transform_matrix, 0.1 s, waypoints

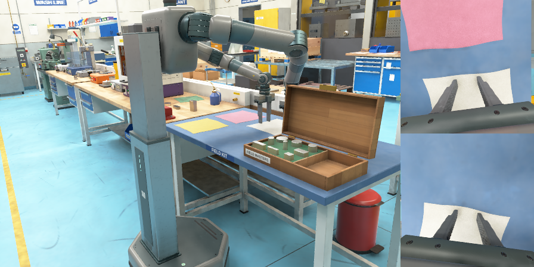R 637 -236 18, 0 0 -100, -100 -1 0, 54. L 641 -24 18, 0 0 -100, 100 0 0, 56. Base. Camera -724 -1501 566, 50 82 -30, 85 -53 -5
right matrix: 0.006 -1.000 0.001 0.637 -1.000 -0.006 0.003 -0.236 -0.003 -0.001 -1.000 0.018; gripper: 0.054
left matrix: -0.002 1.000 0.003 0.641 1.000 0.002 -0.002 -0.024 -0.002 0.003 -1.000 0.018; gripper: 0.056
base: 0.000 0.000 0.000

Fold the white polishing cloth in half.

right matrix: -0.001 -1.000 0.001 0.637 -1.000 0.001 -0.001 -0.236 0.001 -0.001 -1.000 0.014
left matrix: -0.002 1.000 0.003 0.641 1.000 0.002 -0.003 -0.024 -0.003 0.003 -1.000 0.014
base: 0.000 0.001 0.000
